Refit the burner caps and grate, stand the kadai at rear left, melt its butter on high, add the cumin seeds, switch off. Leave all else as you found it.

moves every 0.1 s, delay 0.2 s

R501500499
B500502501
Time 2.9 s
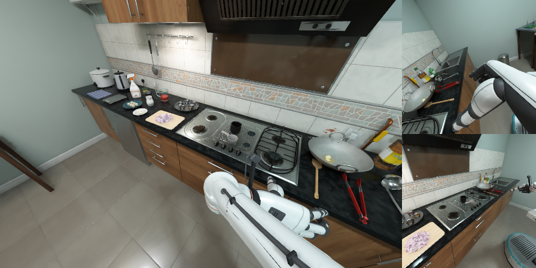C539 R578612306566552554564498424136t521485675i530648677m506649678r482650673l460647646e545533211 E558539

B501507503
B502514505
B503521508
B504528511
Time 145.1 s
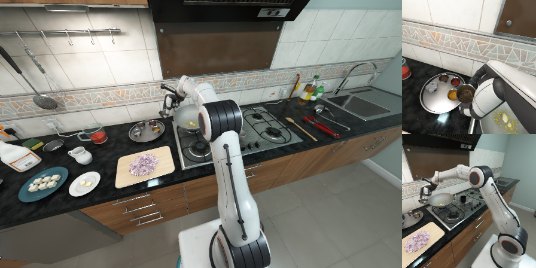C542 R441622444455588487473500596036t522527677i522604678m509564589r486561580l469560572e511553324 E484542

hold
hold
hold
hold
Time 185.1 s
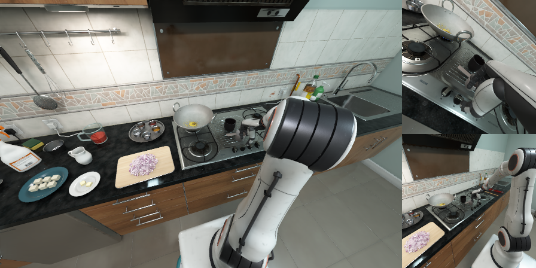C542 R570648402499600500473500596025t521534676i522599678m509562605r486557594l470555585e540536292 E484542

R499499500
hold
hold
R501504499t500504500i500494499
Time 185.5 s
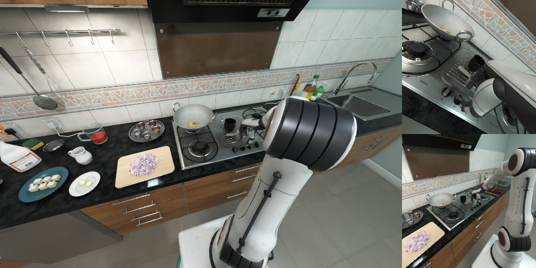C542 R570648402500600500473500596025t521534676i522599678m509562605r486557594l470555585e540536292 E484542

R502510498500501500500t500510500
R503514498t500505500i500495500
R502513498t500503500i500497500
R501512498t500502500i500497500
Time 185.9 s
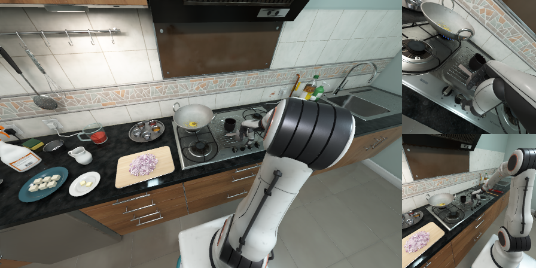C542 R571651402499600500474500596016t522541676i522594678m509562605r486557594l470555585e541537293 E484542

R500511499t500499500i499500500
R500509500t500504499i500495499m500500499r500500498l500500499
R499507499t500501500i500499500m499500500r499500500l501500500
R499504499t500502500i500498500m499500500
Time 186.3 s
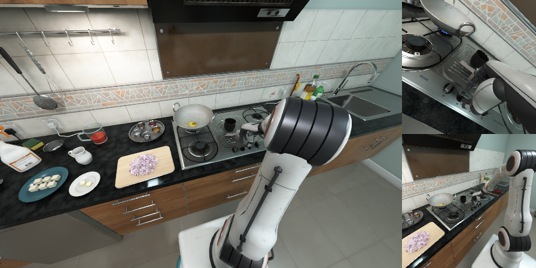C542 R571657401499600500474500596014t522542676i522592678m509562605r486557594l470555585e542538296 E484542

Rt501508498i501492498m500500497r500500497l500501498
Rt500499500i499500500m501500500r501500500l500501500
Rt500504499i501496499m500500499r500500498l500500499
Rt499497501i500503501m499500502r500500502l500499501
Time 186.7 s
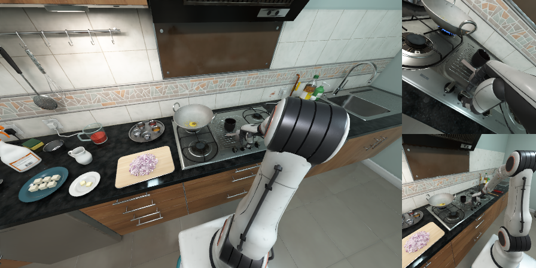C542 R571658401499600500474500596008t522546675i522588677m509561604r486557593l470556584e542538296 E484542

Rt499501501i500499501
Rt499501501
Rt500503500i500496500
Rt500504500i500495500
Rt500504500i501495500
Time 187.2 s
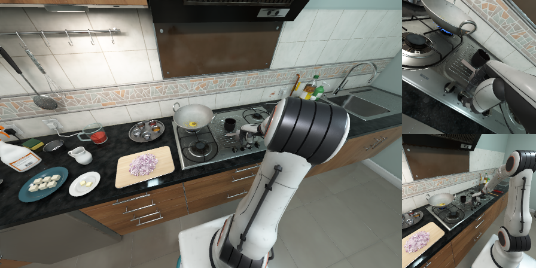C542 R571658401499600500474500596006t521547676i523588678m508561605r486557594l469555584e542538296 E484542

Ri501495500
Rt500498500i501495500
Ri500495500
Rt500502499i499498499
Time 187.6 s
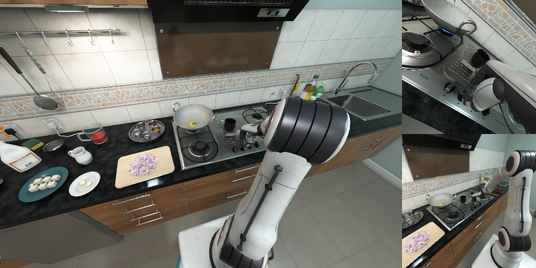C542 R571658401500600500474500596000t521550677i524581678m508561605r486557594l469555584e542538296 E484542

Rt501510498i500492497m501500498r500500498l501501498
Rt502517495i502486494m501500495r500500496l501501496
Rt502518494i503483493r500500496
Rm500500495r500500496l501501496
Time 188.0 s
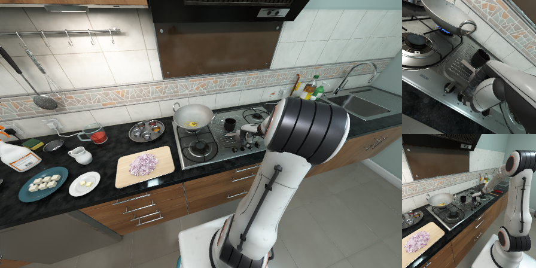C542 R571658401499600500474500596000t521551676i523579678m509562604r486557593l470556583e542538296 E484542

Rt501517495m500500496r500500496l501501497
Rm500500496r500500496l501501497
Rm500500496r500501496l500501497
Rm500500496r500501496l500501497
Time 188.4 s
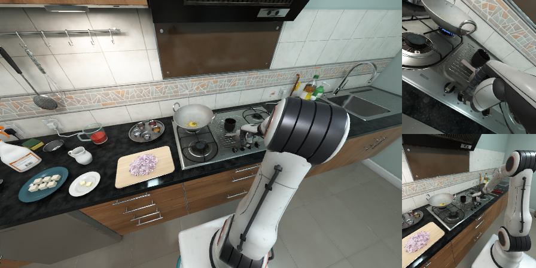C542 R571658401499600500474500597000t522551676i523578678m509562598r486557587l470557578e542538296 E484542

R500499499500502500500m500500496r499501496l500501497
R500499499500508500500m500500496r499501497l500501497
R500499498500514499500
R500499498500518499500m500501497r500502498
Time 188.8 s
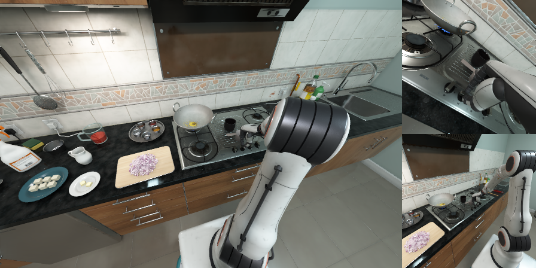C542 R571658401499600500477500597000t521552676i523579678m509562593r486558582l470558574e541537295 E484542

R500500498500521499500
R501500498500519499500
R501500498500516499500t504516495i502483494m500501500r499502499
R501500498500514499500
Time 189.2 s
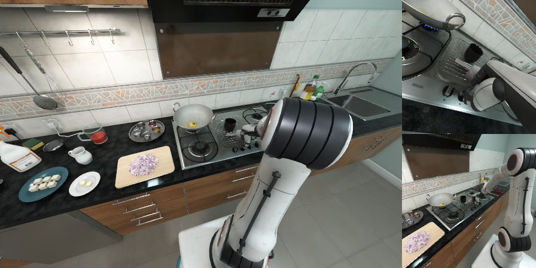C542 R571658401499600500505500600000t519553676i524579678m509563589r486560580l469559573e537536291 E484542

R501500498500513499500t506516495
R502500498499512499500
R502500498499512499500t508516495
R502501498499511499500
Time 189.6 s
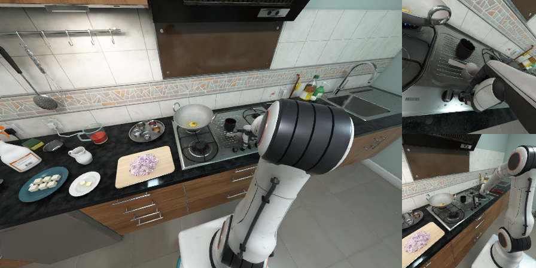C542 R571657401499600500525500597000t517553676i523579678m509564589r485561580l469559572e535535289 E484542

R502500498500511499500
R502500498500511499500
R502501498499511499500
R502501498499513499500
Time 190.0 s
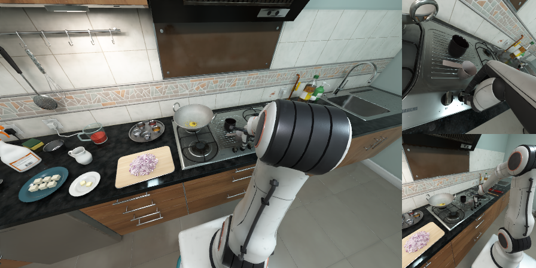C542 R571657401499600500541500591000t519552676i523579678m509564589r485561580l469559572e534535289 E484542

R502500498499516499500
R502500498500518499500
R502500499500518499500
R502500499499523499500t507518494
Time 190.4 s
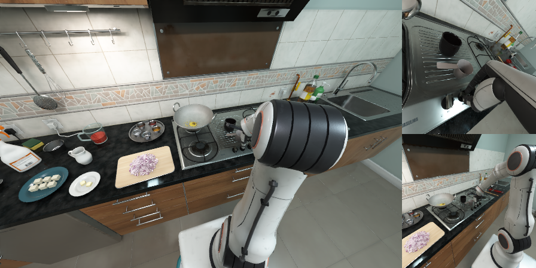C542 R571657401499600500558500581000t519552676i523578678m509564589r485561580l469559572e533535290 E484542

R502500499499530499500
R502500499500534499500
R501500499500534499500
R501500500499532499500i502486495
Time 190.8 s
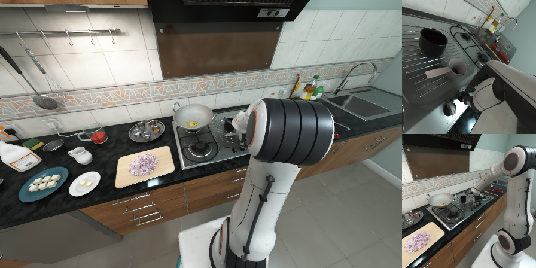C542 R571658401499600501587500548000t520550676i523577677m509564589r485561580l469559572e531536295 E484542

R501500500499530500500
R500500500499527500500
R501500500499525500500
R501500501499522500500
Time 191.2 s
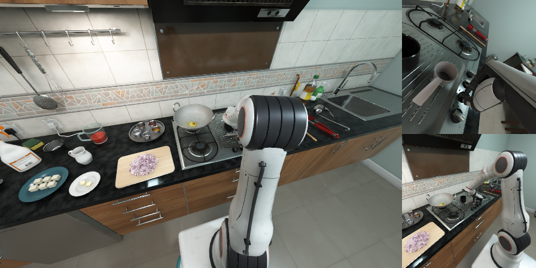C542 R571657401500600501599500511000t519550676i523576677m509564589r485561580l469559572e530540305 E484542

R501500501499519500500
R501500501499512500500t510520494i502488495
hold
hold
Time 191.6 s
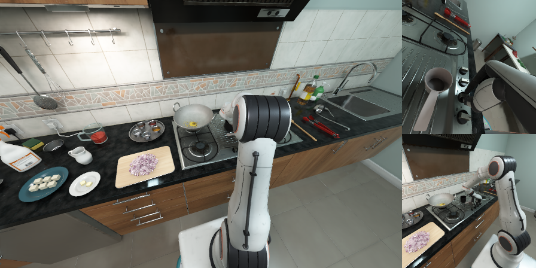C542 R571657401500600500598500480000t517550676i523577677m509564589r485561580l469559572e530544312 E484542

hold
R501500501500493500500
R501500500500486500500t509515496i501491497
R501500500500489500500t503505499i500497499
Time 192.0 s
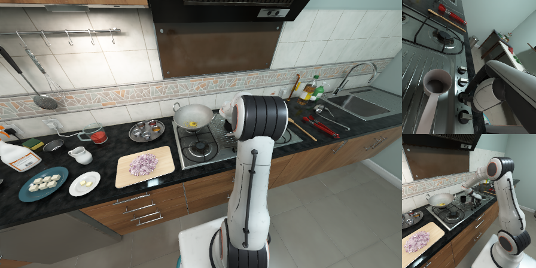C542 R571658401500600500599500483000t517550676i523577677m509564589r485561580l469559572e530543312 E484542

Rt499500500i500501500
Rt499499500i500501500
Rt500499500i500502500
Rt501499499i500503500
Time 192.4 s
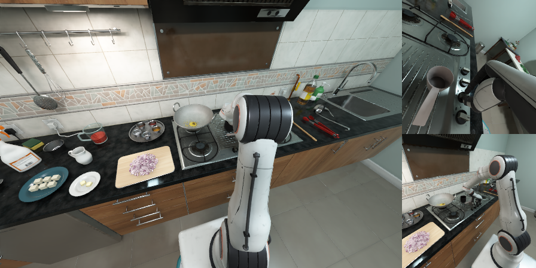C542 R571657401501600500600499493002t516548677i523577677m509564590r485561580l469559572e530542309 E484542

Rt502496499i499507500m500499502r500499502l500499502
Rt504496500i499508501m500501505r500500505l500498505
Rt505497501m500500507r500499506
Rt503501501i499504501m500499505r500499504l501498507
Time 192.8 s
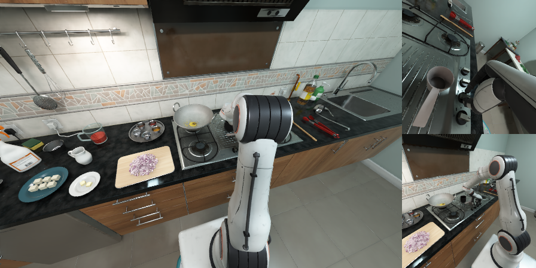C542 R571658401500600500600500493009t518544676i523584677m509564592r485560582l469558575e530542309 E484542

R500498499t501499500i499504500m500496507r501496506l501499506
R500490499t500493500i499509500m500498506r500498507l501499506
R500480499t500491500i499511500m499500507r500498505l501500503
R500469499t500493500m499500503r500500503
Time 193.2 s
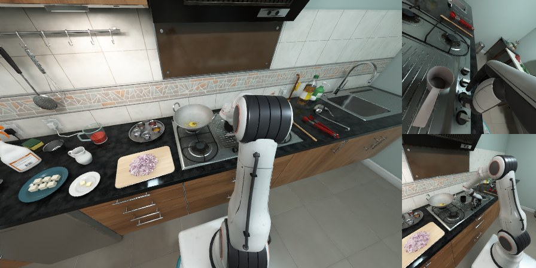C542 R571656401500600500600500493013t521541677i522591678m509561601r486557591l469556583e530542309 E484542

R500463499500500501500m500500502
R500471500i500501500m500500501
R500483499
R500494499
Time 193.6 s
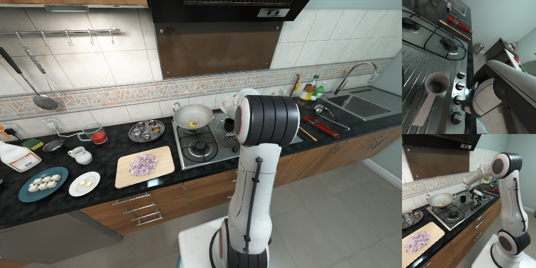C542 R571643401500600500600500493024t521534677i521599678m509561605r486557593l470556584e530539304 E484542

hold
hold
hold
hold
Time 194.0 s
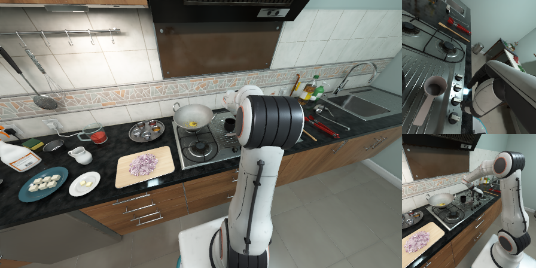C542 R571642401500600500600500493025t521534677i522599678m509562605r486557593l470556584e530539303 E484542

R501494495503502499500t501495500i500505500
R502488490506504498500t501489500i500511500
R503480483510507497500t500490500
R504475477513509497500
R505472475515509497500
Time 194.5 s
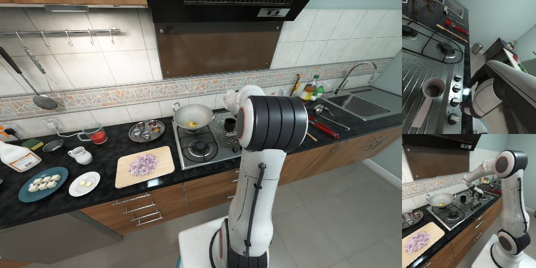C542 R572638398502600506599499489036t522527677i522607678m509562605r486557593l470556584e529537296 E484542

R505473475515510496500
R505473476514510496500
R504474477514510497500
R505475478513510497500
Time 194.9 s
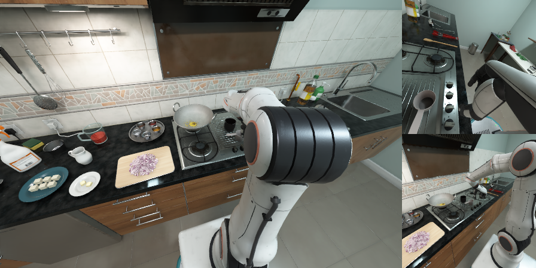C542 R574625388510595530596498473041t521523677i522610678m509562605r486557593l470556584e528533277 E484542

R504478480511509497500
R503484486508506497500
R501491492505504498500
hold
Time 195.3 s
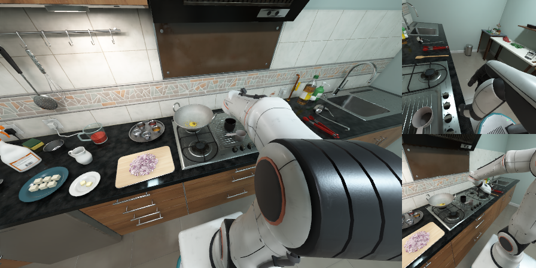C542 R576616381518588544592500461041t521523677i522610678m509562605r486557593l470556584e527533263 E484542

hold
R501500500
hold
hold
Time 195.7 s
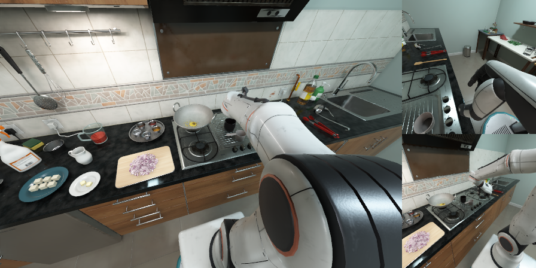C542 R576615380520586546591500459041t521523677i522610678m509562605r486557593l470556584e527533262 E484542

hold
hold
hold
hold
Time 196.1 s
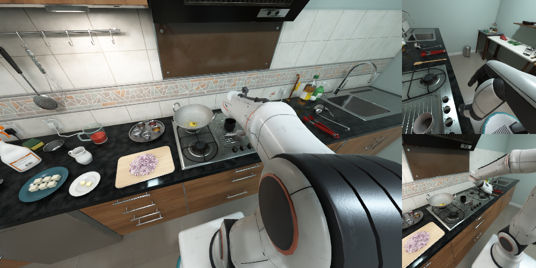C542 R576614380520587546591500459041t521523677i522610678m509562605r486557593l470556584e527533262 E484542

hold
hold
hold
hold
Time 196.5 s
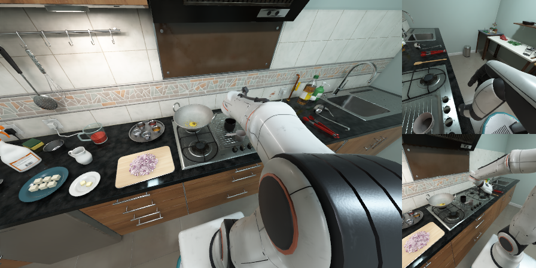C542 R576615380520587546591500459041t521523677i522610678m509562605r486557593l470556584e527533262 E484542

done
